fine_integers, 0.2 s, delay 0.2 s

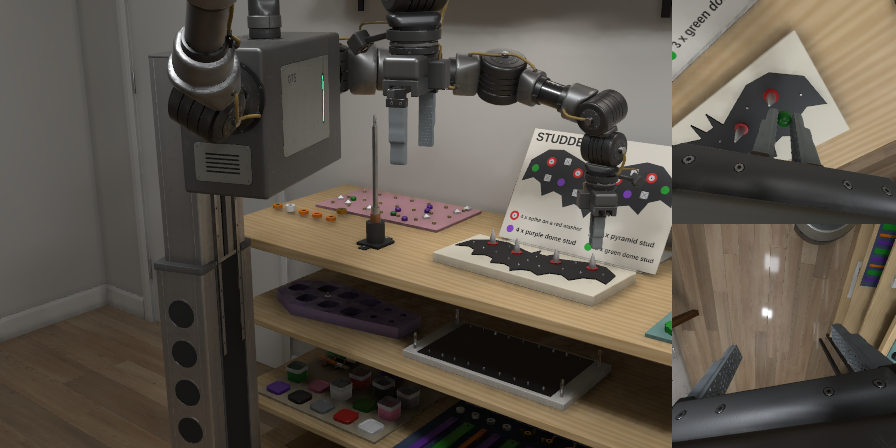R 477 -416 450, 0 0 -100, 0 100 0, 110. L 655 343 99, -1 -1 -100, 33 -94 0, 17. Base. Camera 804 -1465 679, -37 88 -29, 92 38 -2
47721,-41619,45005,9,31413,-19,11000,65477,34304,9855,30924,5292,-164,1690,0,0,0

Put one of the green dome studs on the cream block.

47692,-41618,45015,10,31415,-4,11000,67823,32611,7408,30974,5272,-47,27,-1,0,-1
